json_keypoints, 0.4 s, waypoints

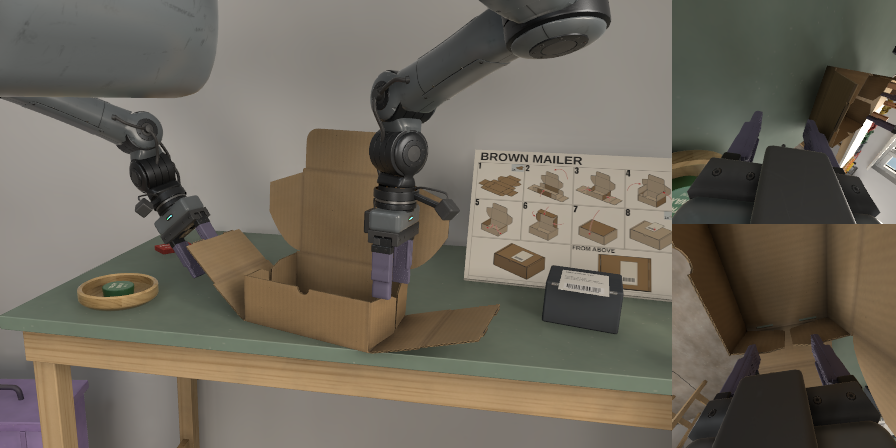R 518 -99 90, 0 0 -100, 100 4 0, 74. L 507 280 63, 3 -62 -78, 4 -78 62, 60. Base. Camera -244 -423 376, 85 48 -23, 49 -87 2
{"right": {"points": [517.6, -99.1, 210.4, 470.8, -100.7, 90.4, 564.6, -96.5, 90.5]}, "left": {"points": [503.3, 354.5, 156.4, 508.5, 248.5, 87.5, 505.0, 311.0, 37.6]}, "base": [0.0, 0.0, 0.000]}

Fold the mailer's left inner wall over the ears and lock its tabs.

{"right": {"points": [514.5, -98.9, 202.7, 467.6, -100.7, 82.7, 561.5, -96.4, 82.7]}, "left": {"points": [505.3, 263.9, 185.8, 511.5, 146.4, 139.4, 509.0, 197.8, 78.1]}, "base": [0.0, 0.1, 0.000]}
